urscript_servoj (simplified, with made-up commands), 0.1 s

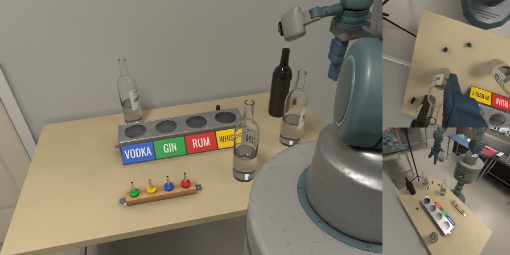R joints 29 21 129 -2 23 -27, 409 -211 344, 10 -7 -99, 1 100 -7, 90. Torso joints 364. Base. Camera -203 285 717, 79 -14 -60, -21 -98 -5
servoj([0.5034, 0.3582, 2.2586, -0.0274, 0.4030, -0.4718])
rq_move(0)
set_torso([0.364])
set_base([0.000, 0.000, 0.0000])

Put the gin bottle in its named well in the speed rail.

servoj([0.3826, 0.3554, 2.2819, -0.0067, 0.3383, -0.3674])
set_base([0.000, 0.000, 0.0001])
